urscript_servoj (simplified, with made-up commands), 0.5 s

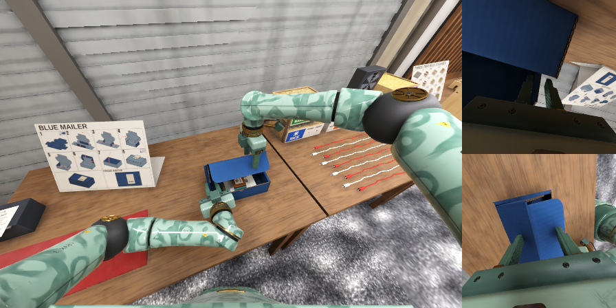R joints 99 13 -109 73 127 -93 -23, 525 -74 191, -4 -4 -100, -95 -32 6, 65. L joints 44 15 -93 97 14 -132 155, 461 76 104, 91 31 -26, -35 93 -8, 24. Torso joints 383. Base. Head 0 46. Camera 132 0 621, 69 0 -72, 0 -100 0
right: servoj([1.7217, 0.2314, -1.8943, 1.2756, 2.2234, -1.6174, -0.4024])
right: rq_move(104)
left: servoj([0.7627, 0.2553, -1.6303, 1.6996, 0.2436, -2.2951, 2.7075])
left: rq_move(199)
set_torso([0.383])
set_base([0.000, 0.000, 0.0000])
set_head([0.0012, 0.8021])

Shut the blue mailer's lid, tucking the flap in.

right: servoj([1.7112, 0.3833, -1.9313, 1.6277, 1.7262, -1.3020, -0.2047])
right: rq_move(143)
left: servoj([0.5644, 0.5820, -1.5719, 2.0611, 0.0555, -2.3038, 2.5188])
set_base([0.000, 0.000, -0.0002])
